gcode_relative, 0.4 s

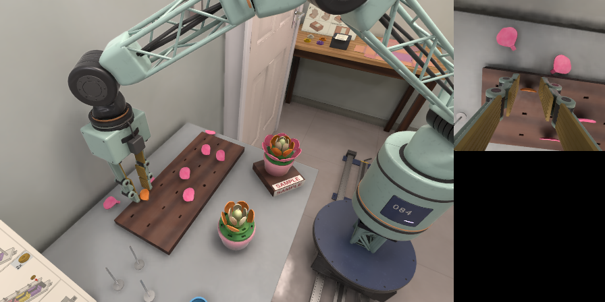R 624 -767 61, 0 3 -100, -100 -1 0, 39. Camera 907 -343 636, -65 -33 -68, -48 88 3

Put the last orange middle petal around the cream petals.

G91 G1 X0.0 Y0.0 Z0.0 A0.0 B0.0 C0.0 S32.2
